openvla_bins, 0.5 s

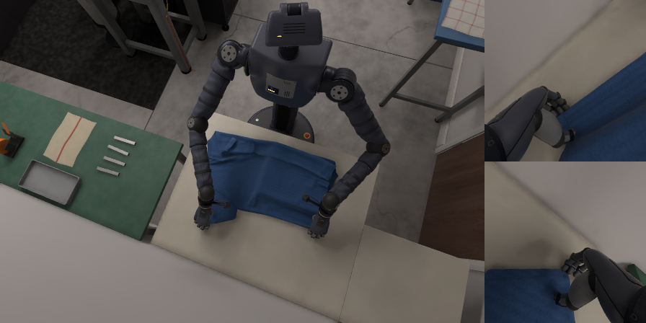R -163 288 1370, 8 26 96, -34 91 -21, 44, tips 14 15 124, 21 75 125, 4 75 125, -13 75 122, -28 78 109. L 338 309 1325, 7 26 96, 34 -91 22, 36, tips 15 -20 124, 21 -71 125, 4 -71 125, -13 -71 121, -28 -72 109. Base. Camera 2196, -8 -26 -96

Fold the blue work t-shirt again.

129 124 128 128 128 128 78 128 132 128 128 123 128 128 121 128 128 121 128 128 122 128 129 124 128 128 128 128 61 128 124 128 128 133 128 128 133 128 128 135 128 128 135 128 128 128 128
